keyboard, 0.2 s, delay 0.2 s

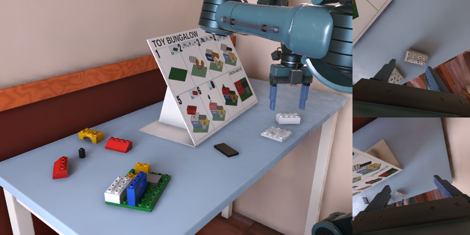R 320 168 1215, 0 100 -1, 77 1 64, 110. L 329 355 975, 0 100 0, 100 0 5, 78. Base. Camera 414, 0 37 93, 100 0 0

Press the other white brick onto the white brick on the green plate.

L> d1 f1
